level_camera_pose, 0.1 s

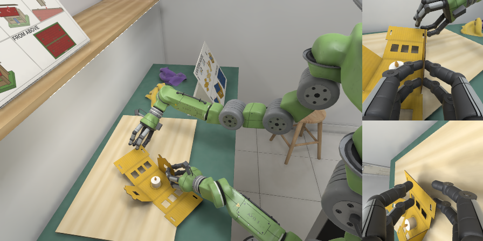R -234 727 759, -55 59 -59, 9 75 66, 32, tips 18 -24 147, 18 24 147, -18 25 147, -18 -24 147. L -76 752 621, -66 37 66, 69 -7 72, 0, tips 19 7 146, 18 -5 146, -18 -7 146, -18 5 146. Base. Camera 816, -3 62 78, 100 5 0
R441682440445559441509575566032t500500500i500500500m500500500r500500500 L481688405434537566569493572000t500500500i500500500m500500500r500500500 B500500500

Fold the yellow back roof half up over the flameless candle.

R443678438445557439499573569032t500501500m500499500 L481688406435540565569493572000t500484491i500525485m500525486r500475485
